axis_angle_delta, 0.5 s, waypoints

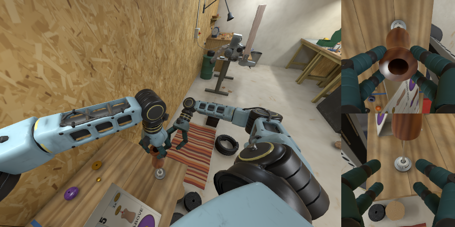R 366 -247 159, -32 75 -58, 92 40 0, 45, tips 19 -30 131, 19 31 131, -19 30 131, -19 -30 131. L 338 -140 258, 0 1 -100, -90 -44 0, 29, tips 19 23 130, 19 -22 130, -19 -24 130, -19 24 130. Base. Camera 121 -52 664, 59 -43 -68, -59 -81 0

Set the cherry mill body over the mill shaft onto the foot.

right position: 0.0 0.1 0.0; thumb: 0.0 0.0 0.0; index: 0.0 0.0 0.0; middle: 0.0 0.0 0.0; ring: 0.0 0.0 0.0
left position: 0.0 0.0 -10.0; rotation: -0.68 -0.15 -0.72 1.2; gripper: 1.4; thumb: -0.1 -1.1 -0.3; index: 0.2 1.7 -0.6; middle: 0.2 2.0 -0.7; ring: 0.2 -2.0 -0.7
base: 0.0 0.0 0.0
